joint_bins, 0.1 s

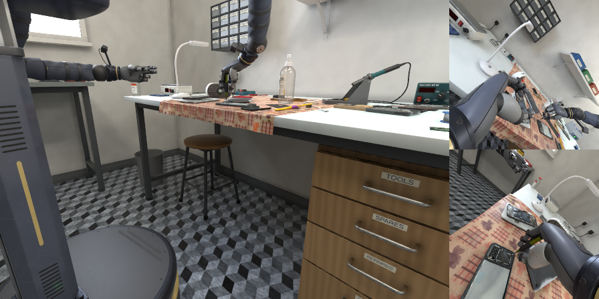R joints 89 26 -135 65 1 38 76, 591 -114 816, 2 17 -98, 15 97 18, 7, tips 14 35 124, 25 60 126, 6 54 123, -10 43 57, -22 41 52. L joints -17 27 7 103 121 -36 -3, 470 231 905, 29 -96 0, -96 -29 0, 35, tips 15 -22 124, 24 -72 125, 6 -72 125, -10 -40 66, -22 -39 59. Torso joints 703. Base. Camera -222 -693 856, 77 56 -29, 59 -81 0

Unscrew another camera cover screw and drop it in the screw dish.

128 128 128 128 128 128 128 63 128 128 128 127 128 128 129 131 129 128 129 129 127 128 130 128 128 128 128 128 128 128 92 128 128 128 128 128 128 128 128 128 128 128 128 128 128 128 128 128 128 128
